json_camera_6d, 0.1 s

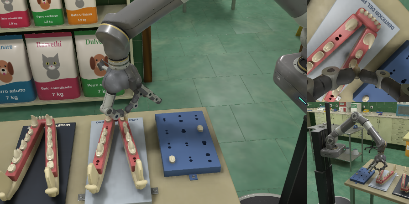R -90 34 1101, 5 80 60, 74 -43 51, 6, tips 0 -17 158, 30 111 167, 0 12 160, -30 115 165. Base. Camera 1754, -2 -81 -59
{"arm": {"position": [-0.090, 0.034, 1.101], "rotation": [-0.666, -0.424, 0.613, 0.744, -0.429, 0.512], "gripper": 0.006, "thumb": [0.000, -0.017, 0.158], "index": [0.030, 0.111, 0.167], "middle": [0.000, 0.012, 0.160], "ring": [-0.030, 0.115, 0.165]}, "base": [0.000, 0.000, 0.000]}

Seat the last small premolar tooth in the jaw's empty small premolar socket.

{"arm": {"position": [-0.123, 0.035, 1.107], "rotation": [-0.298, -0.551, 0.779, 0.954, -0.210, 0.216], "gripper": 0.000, "thumb": [0.000, -0.016, 0.157], "index": [0.030, 0.110, 0.167], "middle": [0.000, 0.009, 0.159], "ring": [-0.030, 0.117, 0.164]}, "base": [0.000, 0.000, 0.000]}
